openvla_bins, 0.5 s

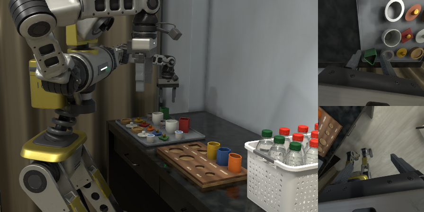R -39 -63 1025, -2 97 24, -15 23 -96, 110. L 44 -31 2036, -2 97 23, -98 3 -20, 56. Base. Camera 576, 2 -97 -24

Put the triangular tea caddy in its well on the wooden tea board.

128 128 128 128 128 128 255 120 130 154 128 133 128 129 128 128 128
